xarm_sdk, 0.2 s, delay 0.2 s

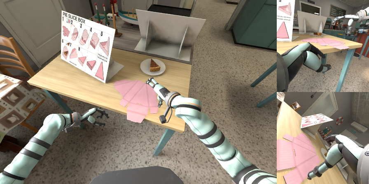R 473 -119 96, 45 19 -87, 80 36 48, 81, tips 13 -22 96, 18 101 97, 3 102 97. L 414 119 -9, -28 -77 -57, -86 47 -22, 16, tips 13 -17 105, 13 -56 105, 5 -36 62. Base. Head -6 45. Camera 140 -8 557, 61 -7 -79, -10 -99 1
right.set_servo_cartesian([472.8, -118.6, 96.3, 151.0, 0.6, 113.7])
right.set_gripper_position(850)
right.move_thumb(12.8, -22.3, 96.0)
right.move_index(17.6, 101.3, 96.5)
right.move_middle(3.3, 102.0, 97.5)
left.set_servo_cartesian([414.3, 119.2, -8.8, -159.2, -52.5, -135.4])
left.set_gripper_position(169)
left.move_thumb(13.1, -17.4, 104.6)
left.move_index(13.4, -55.9, 105.3)
left.move_middle(4.8, -36.1, 62.5)
base.move(0.0, 0.0, 0.0)
head.move(-6.0, 44.9)

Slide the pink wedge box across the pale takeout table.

right.set_servo_cartesian([503.7, -89.3, 81.0, 160.0, 13.2, 121.5])
right.move_thumb(12.9, -22.8, 96.2)
right.move_index(17.6, 100.9, 96.7)
right.move_middle(3.3, 101.9, 97.3)
left.set_servo_cartesian([413.6, 120.0, -8.8, -159.6, -52.4, -134.9])
left.set_gripper_position(55)
left.move_thumb(12.8, -25.2, 104.7)
left.move_index(13.1, -48.5, 105.4)
left.move_middle(4.8, -36.2, 62.5)
base.move(0.0, 0.1, 0.0)
